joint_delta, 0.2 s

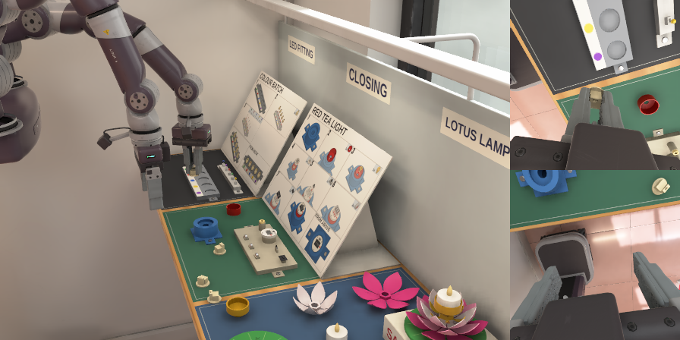R joints 19 18 41 101 0 19 -19, 375 -298 160, 1 0 -100, 0 -100 0, 94. L joints -26 63 14 59 0 43 86, 523 -43 101, 0 0 -100, 86 -50 0, 16. Torso joints 803. Base. Camera 235 -1475 700, 28 88 -39, 95 -31 -2

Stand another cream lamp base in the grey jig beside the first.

R500500500500499500500500 L568495503505496505238485 B500500500
